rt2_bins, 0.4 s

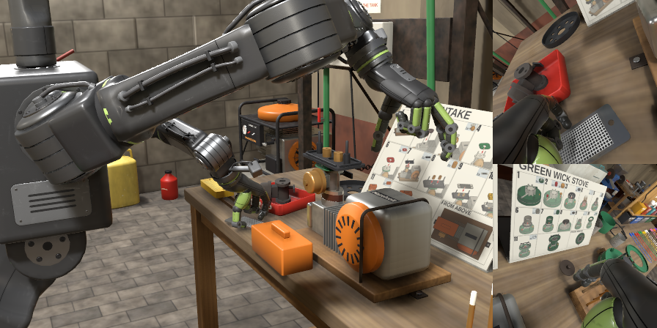R 563 -245 262, 0 0 -100, 60 -80 0, 96, tips 15 -9 124, 23 102 125, 6 103 125, -10 41 66, -21 39 60. L 452 181 2, 0 0 -100, -88 -48 0, 30, tips 15 -16 108, 16 -78 109, 6 -44 66, -10 -41 60, -22 -41 54. Base. Camera 6 -954 474, 35 90 -26, 93 -37 -4

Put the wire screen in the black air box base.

0 128 128 128 128 128 128 0 128 128 128 128 128 128 128 128 128 128 128 128 128 128 128 128 128 140 128 128 128 184 128 128 128 128 128 128 128 128 128 128 128 128 128 128 128 128 128 128
